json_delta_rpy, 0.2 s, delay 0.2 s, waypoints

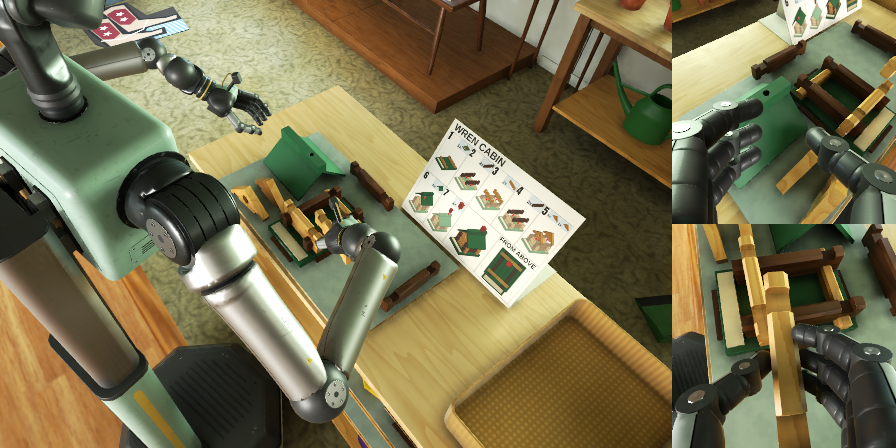R 435 -210 155, 34 57 -75, 91 -39 12, 16, tips 0 -17 144, 23 15 146, 0 17 147, -23 16 147. L 540 143 240, 42 -69 -59, -85 -52 0, 36, tips 0 28 145, 23 -26 147, 0 -26 147, -23 -26 147. Base. Camera -156 -684 1181, 48 38 -79, 64 -77 2

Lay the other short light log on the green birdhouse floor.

{"right": {"position": {"x": 82.4, "y": 50.2, "z": -7.7}, "rotation": {"roll": -1.1, "pitch": -3.6, "yaw": 3.4}, "grip": 0.02, "thumb": {"thumb_x": 0.0, "thumb_y": 17.0, "thumb_z": -7.0}, "index": {"index_x": 0.0, "index_y": -9.0, "index_z": -3.0}, "middle": {"middle_x": 0.0, "middle_y": -11.0, "middle_z": -4.0}, "ring": {"ring_x": 0.0, "ring_y": -11.0, "ring_z": -4.0}}, "left": {"position": {"x": -0.7, "y": 0.8, "z": 0.0}, "rotation": {"roll": -0.1, "pitch": 0.0, "yaw": 0.0}, "thumb": {"thumb_x": 0.0, "thumb_y": -0.1, "thumb_z": -0.1}, "index": {"index_x": 0.0, "index_y": 0.2, "index_z": -0.1}, "middle": {"middle_x": 0.0, "middle_y": 0.0, "middle_z": -0.1}, "ring": {"ring_x": 0.0, "ring_y": 0.7, "ring_z": 0.0}}, "base": {"forward": -0.2, "left": -0.3, "turn_left": 0.0}}
